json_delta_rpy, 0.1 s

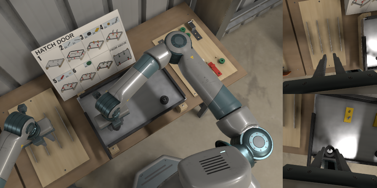R 435 99 105, 0 0 -100, 0 -100 0, 40. L 518 371 136, 0 0 -100, 0 -100 0, 26. Base. Camera 139 155 1169, 31 -20 -93, -53 -85 0

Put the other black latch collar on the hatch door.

{"right": {"position": {"x": -0.3, "y": 0.7, "z": -3.0}, "grip": 0.24}}
